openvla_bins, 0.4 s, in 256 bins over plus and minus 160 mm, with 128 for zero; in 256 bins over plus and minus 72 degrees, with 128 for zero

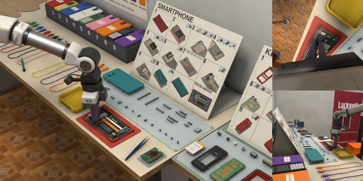R -136 88 1536, 5 82 57, 15 -57 81, 8. Camera 949, -5 -83 -56

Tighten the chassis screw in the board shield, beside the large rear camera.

127 128 128 128 128 127 11
